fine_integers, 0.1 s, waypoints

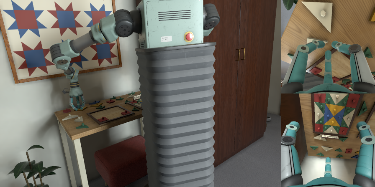R 521 26 234, 0 0 -100, 0 100 0, 142, tips 0 -82 147, 71 41 147, -71 41 147. L 398 551 71, -1 0 -100, 99 11 -1, 22, tips 0 19 146, 16 -9 147, -17 -9 147. Base. Camera -905 319 462, 95 -15 -26, -18 -98 -9
52090,2619,23430,11,-31395,34,14210,0,-8181,14669,7068,4080,14675,-7068,4079,14675,39810,55100,7059,-20915,-23422,110,2170,0,1895,14631,1598,-940,14659,-1667,-922,14662,0,0,0

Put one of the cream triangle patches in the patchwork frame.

52129,2580,23440,8,-31401,18,14210,0,-8180,14669,7068,4079,14675,-7068,4079,14675,41149,59875,6771,-20715,-23574,107,2140,0,1837,14630,1516,-879,14658,-1681,-919,14658,-2,1,0
